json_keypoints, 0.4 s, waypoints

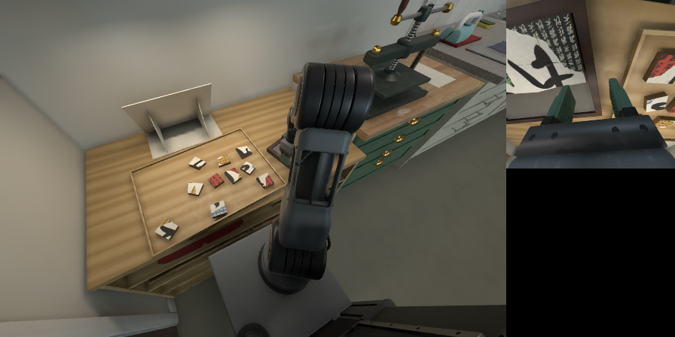R 380 -230 66, 0 -1 -100, -29 96 -1, 57. Base. Head -27 54. Camera 5 133 666, 52 -27 -81, -46 -89 0
{"arm": {"points": [379.1, -228.9, 185.6, 390.6, -266.3, 65.9, 368.7, -192.8, 65.4]}, "base": [0.0, 0.0, 0.000], "head": [-0.476, 0.943]}

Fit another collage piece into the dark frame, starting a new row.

{"arm": {"points": [432.0, -74.4, 176.7, 447.4, -106.1, 56.7, 416.5, -42.6, 56.7]}}
